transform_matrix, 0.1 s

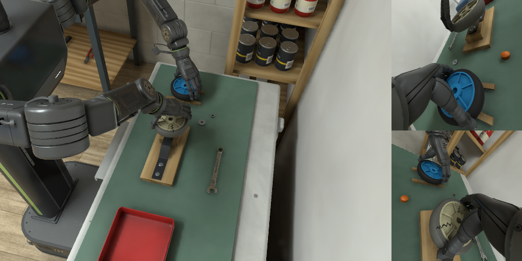R 462 60 113, 0 0 -100, 71 70 0, 81, tips 14 -20 98, 18 98 99, 3 99 100, -11 96 99, -24 90 84. L 461 265 57, 0 0 -100, -71 71 0, 81, tips 14 21 98, 18 -97 100, 3 -98 101, -11 -95 100, -24 -90 85. Base. Camera 636 -547 886, -9 60 -79, 98 21 5
right matrix: -0.704 0.710 0.001 0.462 0.710 0.704 0.001 0.060 0.000 0.002 -1.000 0.113; gripper: 0.081; thumb: 0.014 -0.020 0.098; index: 0.018 0.098 0.099; middle: 0.003 0.099 0.100; ring: -0.011 0.096 0.099; little: -0.024 0.090 0.084
left matrix: -0.707 -0.708 -0.004 0.461 -0.708 0.707 0.000 0.265 0.003 0.003 -1.000 0.057; gripper: 0.081; thumb: 0.014 0.021 0.098; index: 0.018 -0.097 0.100; middle: 0.003 -0.098 0.101; ring: -0.011 -0.095 0.100; little: -0.024 -0.090 0.085
base: 0.000 0.000 0.000

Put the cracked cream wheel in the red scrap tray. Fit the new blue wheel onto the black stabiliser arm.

right matrix: -0.646 0.763 0.000 0.463 0.763 0.646 0.000 0.049 -0.001 0.000 -1.000 0.141; thumb: 0.012 -0.003 0.104; index: 0.017 0.086 0.103; middle: 0.003 0.089 0.103; ring: -0.010 0.091 0.101
left matrix: -0.707 -0.707 -0.005 0.462 -0.707 0.707 0.000 0.264 0.003 0.003 -1.000 0.081; thumb: 0.012 0.004 0.104; index: 0.017 -0.086 0.104; middle: 0.004 -0.089 0.103; ring: -0.010 -0.090 0.102
